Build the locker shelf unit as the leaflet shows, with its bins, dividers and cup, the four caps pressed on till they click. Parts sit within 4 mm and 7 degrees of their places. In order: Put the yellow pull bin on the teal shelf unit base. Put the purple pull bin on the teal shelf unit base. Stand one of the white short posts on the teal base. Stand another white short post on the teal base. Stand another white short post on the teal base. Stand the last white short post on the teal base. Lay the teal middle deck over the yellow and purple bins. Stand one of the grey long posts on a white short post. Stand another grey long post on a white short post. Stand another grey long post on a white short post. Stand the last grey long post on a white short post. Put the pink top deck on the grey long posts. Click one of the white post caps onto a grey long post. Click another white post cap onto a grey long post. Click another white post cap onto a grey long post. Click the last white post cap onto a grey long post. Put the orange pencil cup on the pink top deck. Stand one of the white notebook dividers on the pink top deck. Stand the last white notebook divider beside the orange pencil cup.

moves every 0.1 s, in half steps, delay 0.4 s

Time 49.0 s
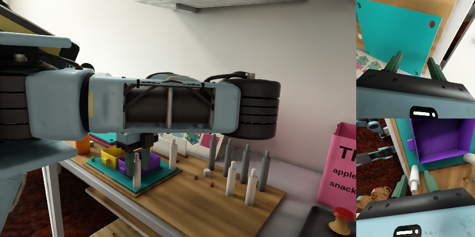C517 R475585399498600499563502577044e530521346 L409585521527594479428534561066e330527491

R501418502
R523422500501500502497
R557440499498500501497
R592460499500500500500e503482438
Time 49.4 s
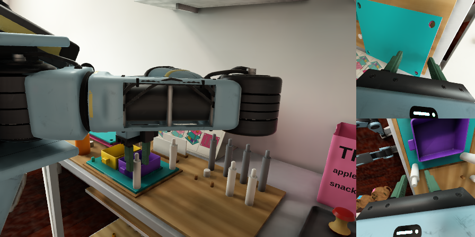C517 R475579399498600500563502577046e530519345 L409585521527594479428534561066e330527491

R613480500e503494430
R624492499e500506437
R627500499e498506451
R628504501500500497500
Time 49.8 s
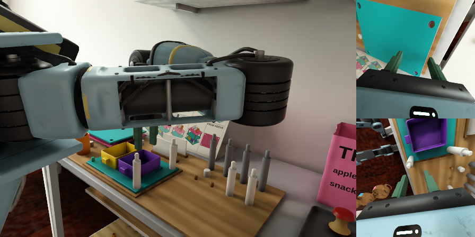C517 R483565400498600499563502578043e530512340 L409585521527594479428534561066e330527491

R628504501
R624508499
R620518500
R598528501500502497500
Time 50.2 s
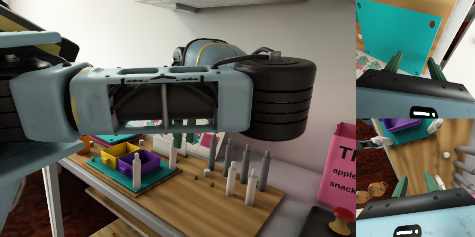C517 R510563400498600500563501578043e531512326 L409585521527594479428534561066e330527491

R561540501
R528534501500500497500
R510518500
hold
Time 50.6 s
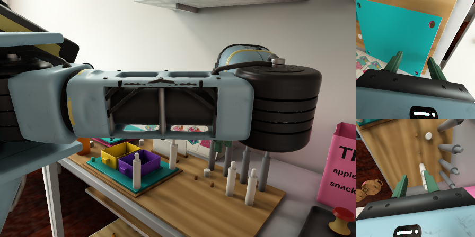C517 R536566399499600500563501577043e530514323 L409585521527594479428534561066e330527491

hold
R500526503
R500554503
R498570501
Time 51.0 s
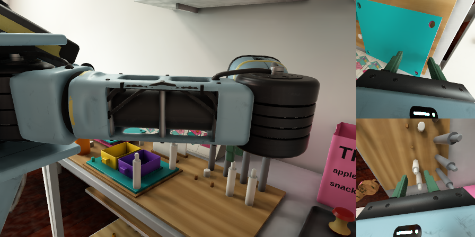C517 R542571399500600500564500577043e531517323 L409585521527594479428534561066e330527491

R498568501502498499500e500514500
R500550500
R500530500499500498469
R500514500
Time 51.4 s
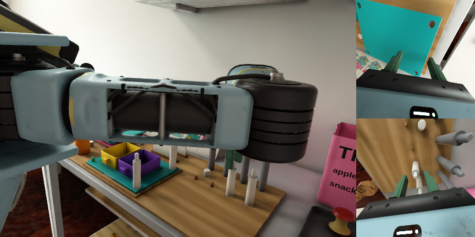C517 R541579400500600500564500577043e531519323 L409585521527594479428534561066e330527491

R500504500500500500500
hold
R500496500
R500476500
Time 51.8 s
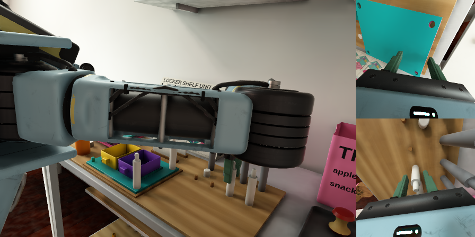C517 R541588400501600500563500578032e531521324 L409585521527594479428534561066e330527491

R500452500
R500426500
R496412501
R478414507
